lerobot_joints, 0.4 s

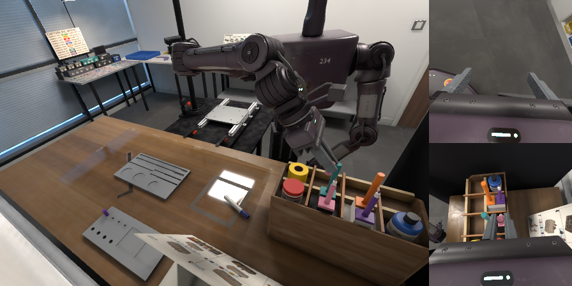R joints 116 46 -99 97 -55 26 -91, 567 -76 1257, 26 58 -77, 91 -40 0, 13. L joints 19 8 -124 50 -68 -44 125, 18 271 614, -20 66 -72, 71 60 36, 110. Torso joints 834. Base. Camera 906 -270 1576, -79 -13 -60, -9 99 -10
{"right_j1.pos": 116.2, "right_j2.pos": 46.4, "right_j3.pos": -99.4, "right_j4.pos": 97.5, "right_j5.pos": -55.3, "right_j6.pos": 25.7, "right_j7.pos": -91.2, "right_grip.pos": 12, "left_j1.pos": 18.8, "left_j2.pos": 8.2, "left_j3.pos": -123.8, "left_j4.pos": 50.1, "left_j5.pos": -67.8, "left_j6.pos": -43.9, "left_j7.pos": 124.7, "left_grip.pos": 100, "t1.pos": 834.0, "forward.pos": 0.0, "left.pos": 0.0, "turn_left.pos": 0.0}

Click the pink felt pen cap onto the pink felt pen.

{"right_j1.pos": 114.8, "right_j2.pos": 43.4, "right_j3.pos": -99.2, "right_j4.pos": 95.6, "right_j5.pos": -54.2, "right_j6.pos": 24.4, "right_j7.pos": -90.3, "right_grip.pos": 0, "left_j1.pos": 18.8, "left_j2.pos": 8.2, "left_j3.pos": -123.8, "left_j4.pos": 50.1, "left_j5.pos": -67.9, "left_j6.pos": -44.0, "left_j7.pos": 124.8, "left_grip.pos": 100, "t1.pos": 833.9, "forward.pos": 0.1, "left.pos": -0.1, "turn_left.pos": 0.0}
